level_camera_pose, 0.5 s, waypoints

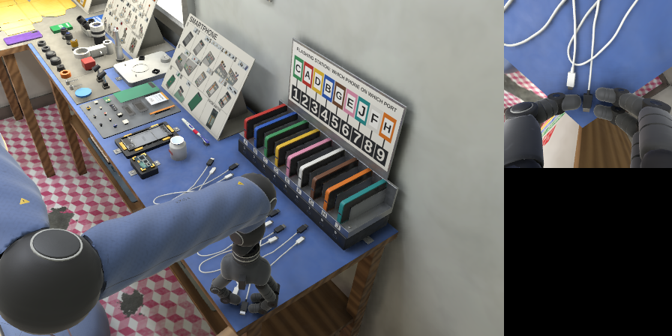R -3 991 641, -1 100 -2, 99 0 -16, 20, tips 0 -22 158, 15 21 160, -15 21 160. Base. Camera 1001, 1 66 75, 100 -1 0
R499748410499600498599500484020t500500500i500500500m500500500 B500500500

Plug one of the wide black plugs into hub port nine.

R499750410499600497599501484021
